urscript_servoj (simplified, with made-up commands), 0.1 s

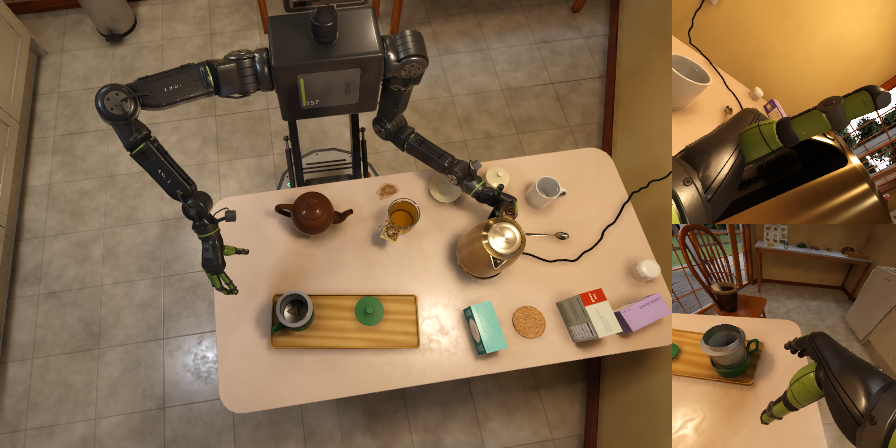R joints -53 114 23 113 30 -21 119, 506 -306 171, 19 45 -87, 94 -33 4, 96, tips 15 -12 123, 21 106 124, 4 106 125, -13 107 122, -28 104 102. L joints -2 -5 37 107 4 -13 83, 473 480 164, 100 -2 -2, -2 -100 -1, 17, tips 123 -5 34, 20 -36 70, 5 -38 64, -10 -35 58, -27 -44 74. Torso joints 420. Base. Camera 836 -70 1335, -35 4 -94, 13 99 -1
right: servoj([-0.9201, 1.9884, 0.4081, 1.9737, 0.5302, -0.3702, 2.0717])
right: rq_move(0)
right: set_thumb([0.015, -0.012, 0.123])
right: set_index([0.021, 0.106, 0.124])
right: set_middle([0.004, 0.106, 0.125])
right: set_ring([-0.013, 0.107, 0.122])
right: set_little([-0.028, 0.104, 0.102])
left: servoj([-0.0436, -0.0876, 0.6382, 1.8737, 0.0658, -0.2221, 1.4431])
left: rq_move(211)
left: set_thumb([0.123, -0.005, 0.034])
left: set_index([0.020, -0.036, 0.070])
left: set_middle([0.005, -0.038, 0.064])
left: set_ring([-0.010, -0.035, 0.058])
left: set_little([-0.027, -0.044, 0.074])
set_torso([0.420])
set_base([0.000, 0.000, 0.0000])

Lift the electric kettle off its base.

right: servoj([-0.9185, 1.9820, 0.4070, 1.9774, 0.5264, -0.3718, 2.0701])
left: servoj([-0.0274, -0.0644, 0.6177, 1.9559, 0.0000, -0.3196, 1.5441])
left: rq_move(199)
left: set_thumb([0.123, -0.004, 0.034])
left: set_index([0.022, -0.039, 0.062])
left: set_middle([0.006, -0.044, 0.066])
left: set_ring([-0.011, -0.042, 0.061])
set_base([0.000, 0.000, 0.0002])
